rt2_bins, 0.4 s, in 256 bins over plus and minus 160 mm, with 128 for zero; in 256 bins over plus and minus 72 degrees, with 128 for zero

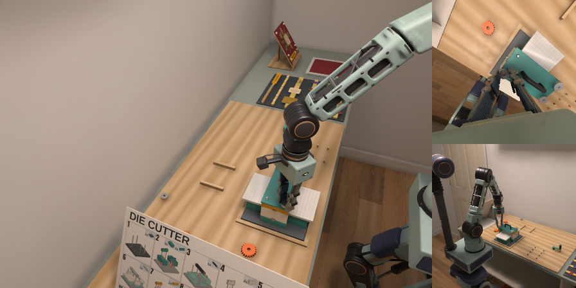R 419 117 969, 0 0 -100, 78 -63 0, 23. Base. Camera 338 681 1657, 35 -67 -65, -90 -43 -4

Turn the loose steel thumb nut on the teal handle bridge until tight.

0 128 128 128 128 128 127 192 128 128 128
